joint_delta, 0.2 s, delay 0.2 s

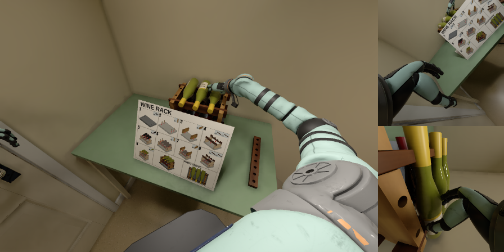R joints 26 65 -18 87 68 -42 -30, 587 -466 215, 55 -43 -71, 70 70 12, 57, tips 13 4 105, 20 73 105, 6 74 106. L joints 48 79 -29 99 128 -83 1, 473 320 321, 0 0 -100, -63 78 0, 63, tips 13 -1 105, 21 -77 105, 6 -77 106. Torso joints 368. Base. Head -27 46. Camera 78 -37 639, 60 -31 -73, -45 -89 1

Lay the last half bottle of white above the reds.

R353643601648560518566506t500497500i500504500m499503500 L500500500501500500500499i500500500m500500500 B500500500
